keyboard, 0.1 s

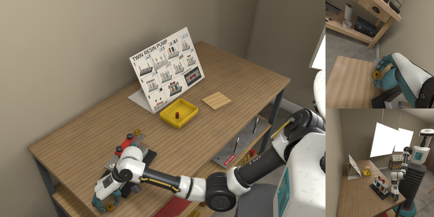R -199 1032 629, 0 100 0, -92 0 -40, 34, tips 15 22 124, 24 71 125, 7 72 125, -10 40 66, -22 39 59. Base. Camera 1061, 0 66 75, 100 0 0

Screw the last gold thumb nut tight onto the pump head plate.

> f3 x1
